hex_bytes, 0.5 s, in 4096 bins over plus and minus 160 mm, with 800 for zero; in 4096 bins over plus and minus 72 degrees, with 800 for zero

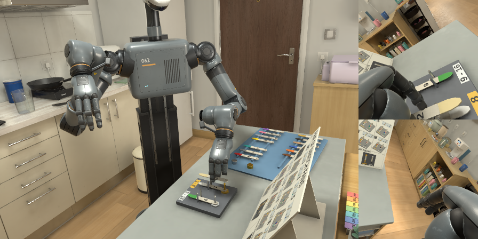R -283 272 807, 0 100 0, 28 0 -96, 96, tips 17 -13 122, 29 106 123, 6 107 125, -18 107 121. L 90 529 842, -4 100 -2, 28 3 96, 4, tips 17 -31 123, 25 -59 125, 6 -44 70, -13 -40 62. Base. Camera 596, -3 34 94, 100 7 0

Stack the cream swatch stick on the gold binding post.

80080080080080080000080080080080080080080080080080080080082C7D28777F47FC833FFF800800800800800800800800800800800800800800800
